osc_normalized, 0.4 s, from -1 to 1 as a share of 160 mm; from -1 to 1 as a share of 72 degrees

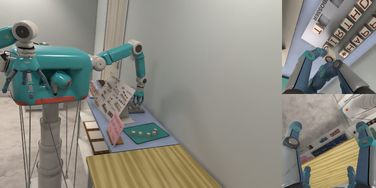R 442 -197 442, 0 0 -100, 0 100 0, 126, tips 0 -73 123, 72 0 123, 0 72 123, -72 0 123. L -6 696 78, -1 0 -100, -93 36 1, 0, tips 0 -24 79, 15 0 125, 0 5 96, -15 0 124. Base. Camera 1288 -327 759, -73 59 -34, 58 80 15

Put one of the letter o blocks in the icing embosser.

[0.000, 0.000, 0.000, 0.000, 0.000, 0.000, -1.00, 0.000, 0.000, 0.000, 0.000, 0.000, 0.000, 0.000, 0.000, 0.000, 0.000, 0.000, 0.000, -0.300, -0.206, -0.097, -0.003, 0.003, 0.100, 1.00, 0.000, 0.000, 0.000, 0.000, 0.000, 0.000, 0.000, 0.000, 0.000, 0.000, 0.000, 0.000, 0.000, 0.000, 0.000]
